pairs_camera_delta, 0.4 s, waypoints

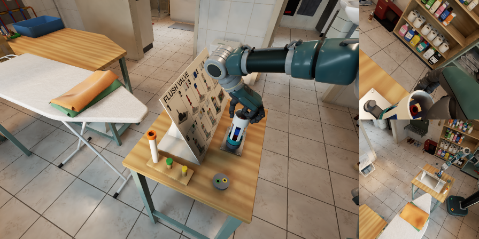R 221 -10 598, 2 71 71, 96 19 -21, 52, tips 15 12 124, 23 79 126, 5 80 125, -10 43 55, -22 42 51. Base. Head -3 45. Camera 576, 0 -71 -71

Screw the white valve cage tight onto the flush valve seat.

position x=+0 y=+1 z=-1 rotation rx=-1.1 ry=-35.5 rz=-35.2 grip=+13 thumb thumb_x=-1 thumb_y=-6 thumb_z=+0 index index_x=+0 index_y=+8 index_z=+0 middle middle_x=+1 middle_y=+7 middle_z=+0 ring ring_x=+0 ring_y=-1 ring_z=+2 little little_x=+0 little_y=-1 little_z=+2 | base forward=+0 left=+0 turn_left=+0.0 | head pan=+0.2 tilt=+0.0
